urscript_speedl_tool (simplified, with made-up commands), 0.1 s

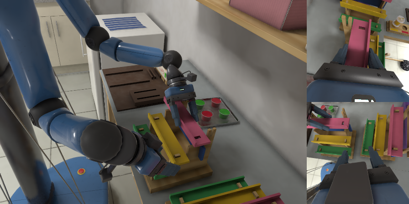R 52 481 402, 59 70 40, 56 0 -83, 64. L 143 548 635, 26 68 -68, -94 0 -35, 59. Base. Camera 738, 3 60 80, 100 -5 0

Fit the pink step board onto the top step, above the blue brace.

right: speedl(in_tool([0.000, 0.000, 0.000, 0.00, 0.00, 0.00]), a=5)
right: rq_move(80)
left: speedl(in_tool([-0.012, 0.003, 0.016, 0.00, 0.00, 0.00]), a=5)
left: rq_move(123)
set_base([0.000, 0.000, 0.00])
